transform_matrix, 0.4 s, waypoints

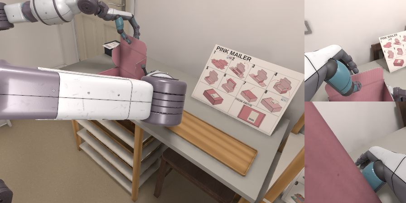R 928 -7 36, 17 86 -47, 98 -19 -1, 112, tips 21 -8 153, 30 124 155, 5 124 155. L 855 28 269, 17 -44 -88, -97 8 -23, 24, tips 22 -36 153, 30 -81 154, 6 -80 154. Base. Camera 135 -665 641, 64 47 -60, 64 -76 9
right matrix: 0.096 0.981 0.167 0.928 0.465 -0.193 0.864 -0.007 0.880 -0.005 -0.475 0.036; gripper: 0.112; thumb: 0.021 -0.008 0.153; index: 0.030 0.124 0.155; middle: 0.005 0.124 0.155
left matrix: -0.174 -0.970 0.170 0.855 -0.894 0.083 -0.441 0.028 0.414 -0.228 -0.881 0.269; gripper: 0.024; thumb: 0.022 -0.036 0.153; index: 0.030 -0.081 0.154; middle: 0.006 -0.080 0.154
base: 0.000 0.000 0.000

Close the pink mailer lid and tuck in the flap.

right matrix: 0.096 0.982 0.164 0.928 0.466 -0.190 0.864 -0.006 0.879 -0.007 -0.476 0.035; gripper: 0.111
left matrix: -0.176 -0.969 0.172 0.855 -0.894 0.084 -0.441 0.028 0.413 -0.231 -0.881 0.269; gripper: 0.011; thumb: 0.022 -0.041 0.153; index: 0.030 -0.074 0.154; middle: 0.006 -0.071 0.154
base: 0.000 0.000 -0.001
